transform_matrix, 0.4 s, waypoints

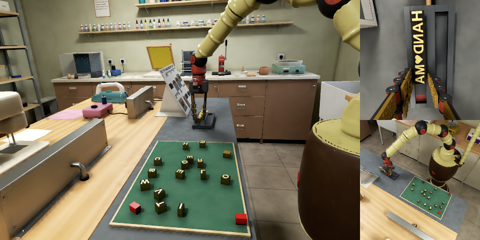R 669 -269 47, 0 1 -100, -97 -24 0, 32. Base. Camera 246 771 400, 43 -84 -32, -89 -45 -4
matrix: 0.241 -0.971 -0.001 0.669 -0.971 -0.241 0.008 -0.269 -0.008 -0.001 -1.000 0.047; gripper: 0.032
base: 0.000 0.000 0.000

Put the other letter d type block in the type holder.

matrix: 0.240 -0.971 -0.001 0.666 -0.971 -0.241 0.007 -0.262 -0.008 0.000 -1.000 0.079; gripper: 0.036
